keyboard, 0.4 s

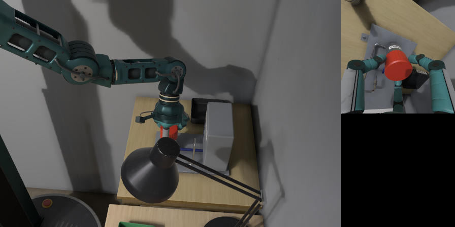R 19 906 787, 4 98 21, 16 -21 96, 56, tips 0 -38 153, 30 17 153, -31 18 153. Base. Camera 1804, 2 72 69, 100 -3 0

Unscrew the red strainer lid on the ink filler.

> r2 q26 x19 thumb 0 36 -16 index -35 -21 -24 middle 37 -22 -25
